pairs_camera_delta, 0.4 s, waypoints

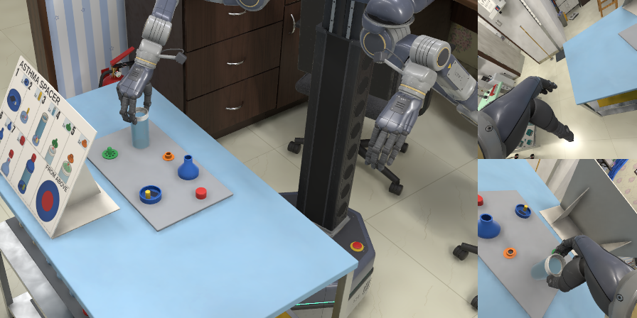R -278 -125 1971, -3 78 63, -54 51 -67, 44, tips 15 17 124, 24 76 125, 6 75 125, -10 40 64, -22 39 58. L 329 -23 1614, -4 78 63, 61 -48 63, 96, tips 15 12 123, 21 -106 124, 4 -106 125, -13 -107 122, -28 -104 102. Base. Camera 1251, 4 -78 -62

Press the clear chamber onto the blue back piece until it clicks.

R: position x=+4 y=-6 z=-22 grip=-16 thumb thumb_x=+3 thumb_y=+32 thumb_z=-9 index index_x=-2 index_y=-18 index_z=-4 middle middle_x=+0 middle_y=-16 middle_z=-5 ring ring_x=+0 ring_y=+0 ring_z=-4 little little_x=+1 little_y=+1 little_z=-4 | L: position x=+0 y=+0 z=+0 rotation rx=+0.1 ry=+0.0 rz=+0.0 | base forward=+0 left=+0 turn_left=+0.0
